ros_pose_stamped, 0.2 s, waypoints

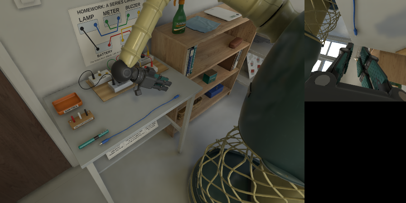R 537 -37 105, -58 -59 -56, 72 -69 -1, 21. Base. Camera 344 580 647, 27 -64 -72, -92 -38 0
pose: {position: {x: 0.5365, y: -0.0368, z: 0.1049}, orientation: {x: 0.811, y: 0.348, z: -0.434, w: 0.180}}
gripper: {position: 0.0209}
base: {forward: 0.0000, left: 0.0000, turn_left: 0.000}

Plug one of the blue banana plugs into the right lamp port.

pose: {position: {x: 0.5192, y: -0.0369, z: 0.0901}, orientation: {x: 0.749, y: 0.403, z: -0.464, w: 0.246}}
base: {forward: 0.0000, left: 0.0001, turn_left: 0.000}
